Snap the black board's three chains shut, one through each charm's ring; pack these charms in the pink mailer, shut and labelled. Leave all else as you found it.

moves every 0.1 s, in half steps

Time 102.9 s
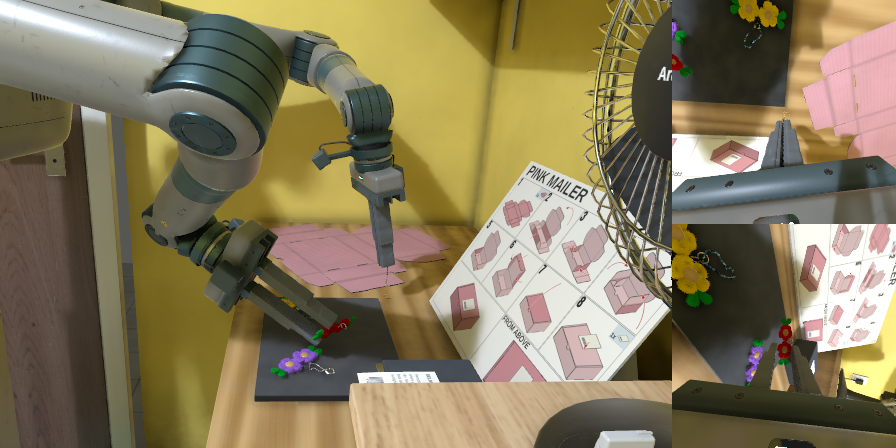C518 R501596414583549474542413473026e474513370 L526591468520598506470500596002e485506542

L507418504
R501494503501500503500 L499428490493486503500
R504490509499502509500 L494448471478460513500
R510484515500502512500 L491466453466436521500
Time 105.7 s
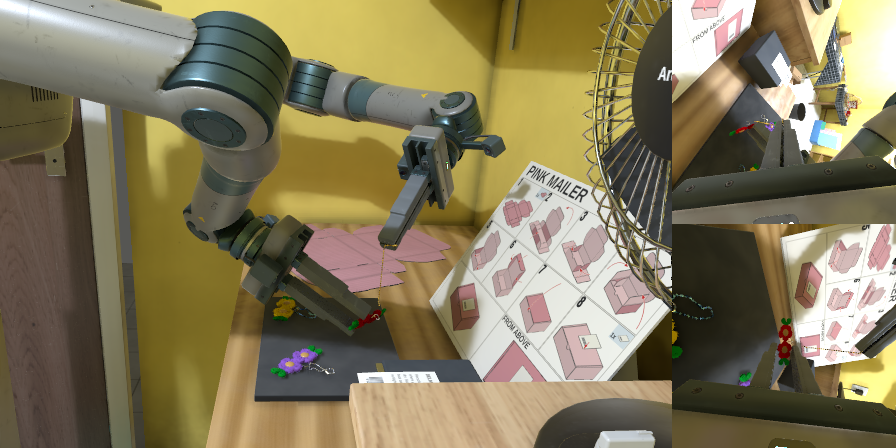C518 R514596423583549474542414473026e475512375 L520567424456559432468419451002e488521528

hold
hold
hold
hold
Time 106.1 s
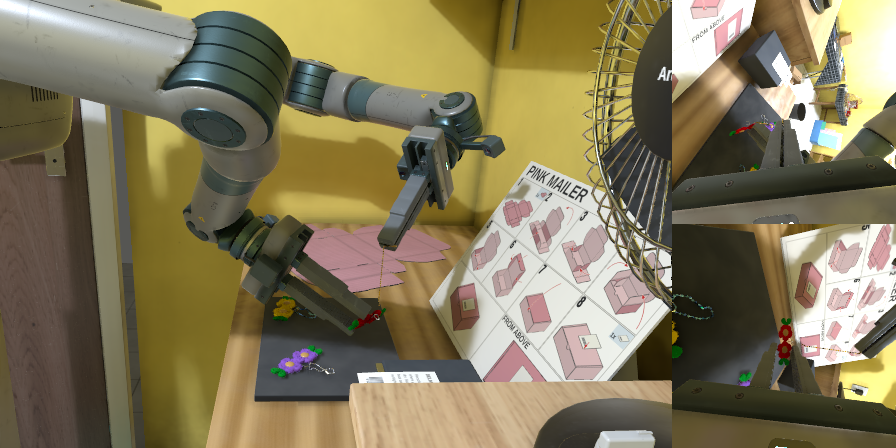C518 R513596423583549474542414473026e475512375 L520567424456559432468419451002e488521528

hold
R499498497 L498504499
R503498495 L498512499
L497518498
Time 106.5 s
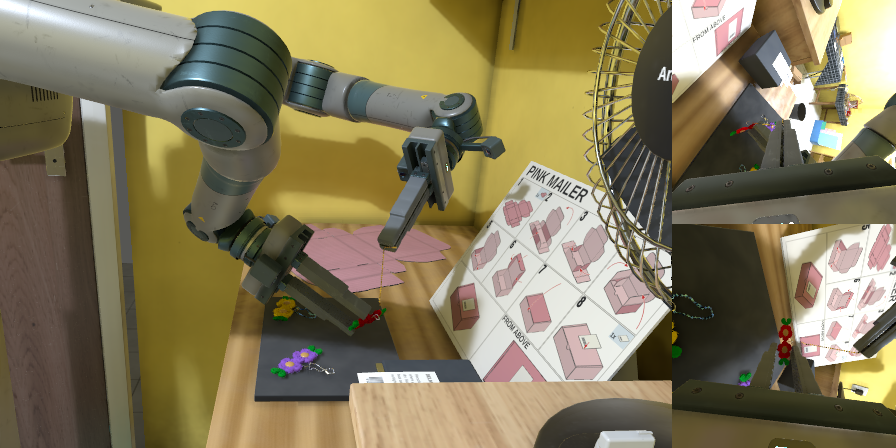C518 R514596422583549474542414473026e475512375 L520568424456559432468419451002e488521527

L497518498
L497518498
L498516499
L498516499
